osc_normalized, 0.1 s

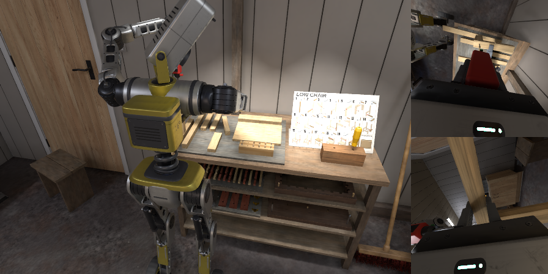R 532 118 991, -9 100 0, -1 0 -100, 29. L 479 117 1202, 0 -2 -100, 100 1 0, 42. Base. Camera -807 -407 1620, 81 25 -53, 26 -96 -4

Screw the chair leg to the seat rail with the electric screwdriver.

[0.000, 0.000, 0.000, 0.000, 0.000, 0.000, 0.98, 0.000, -0.001, -0.028, 0.000, 0.000, 0.000, 0.42, 0.000, 0.000, 0.000]
